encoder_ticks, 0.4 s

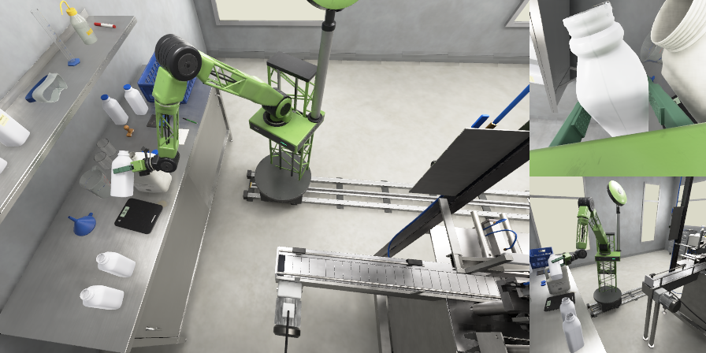R joints 11 38 120 40 -63 42, 893 -298 1189, 68 -71 -16, -49 -28 -83, 75. Torso joints 739. Camera 971 685 2177, -38 -36 -85, -61 79 -6
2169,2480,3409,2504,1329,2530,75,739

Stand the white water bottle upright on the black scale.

2158,2482,3390,2541,1349,2410,70,739
